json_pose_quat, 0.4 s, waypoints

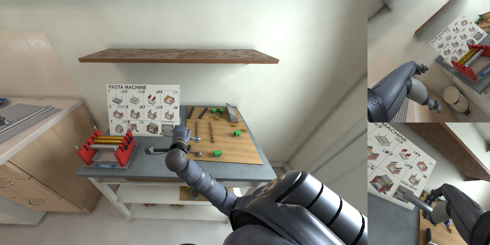R 505 -268 99, 51 -33 -79, 58 -54 61, 18, tips 15 30 124, 24 62 126, 7 62 125, -10 42 56, -22 41 51. L 693 321 254, 24 -29 -93, -59 72 -37, 96, tips 15 12 123, 21 -106 124, 4 -106 125, -13 -107 122, -28 -104 102. Base. Head -33 39. Camera 122 -47 538, 65 -43 -63, -55 -84 0
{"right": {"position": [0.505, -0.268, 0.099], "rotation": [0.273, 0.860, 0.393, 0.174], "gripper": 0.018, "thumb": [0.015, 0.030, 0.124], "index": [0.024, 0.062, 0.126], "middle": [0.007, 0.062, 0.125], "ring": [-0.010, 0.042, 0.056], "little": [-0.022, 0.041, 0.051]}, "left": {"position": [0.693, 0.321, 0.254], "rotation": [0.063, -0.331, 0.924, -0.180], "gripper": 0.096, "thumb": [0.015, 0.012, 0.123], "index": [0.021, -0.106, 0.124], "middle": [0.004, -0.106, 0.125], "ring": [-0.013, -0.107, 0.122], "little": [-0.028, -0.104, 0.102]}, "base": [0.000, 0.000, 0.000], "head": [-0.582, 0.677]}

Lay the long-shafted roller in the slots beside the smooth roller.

{"right": {"position": [0.535, -0.155, 0.140], "rotation": [0.270, 0.861, 0.395, 0.175], "gripper": 0.003, "thumb": [0.017, 0.046, 0.119], "index": [0.022, 0.053, 0.122], "middle": [0.006, 0.055, 0.122], "little": [-0.021, 0.041, 0.051]}, "left": {"position": [0.694, 0.321, 0.254], "rotation": [0.064, -0.333, 0.924, -0.179]}, "base": [0.000, 0.000, 0.001], "head": [-0.566, 0.680]}
